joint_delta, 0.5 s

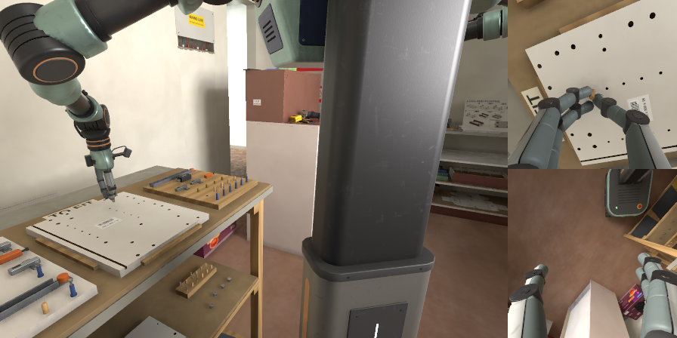R joints -16 88 130 78 -79 -50, 351 -379 280, 0 0 -100, 0 100 0, 126, tips 0 -75 146, 12 74 147, -12 74 147. L joints -23 63 86 67 -60 26, 346 566 79, 10 -2 -99, -86 -51 -8, 0, tips 0 9 145, 12 -9 147, -12 -5 145. Torso joints 900. Base. Camera -498 266 393, 94 -16 -29, -17 -99 0

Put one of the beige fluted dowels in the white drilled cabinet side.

R499502500501502500500 L612489231597475152501t500497499i500506498m500500500 B500500500
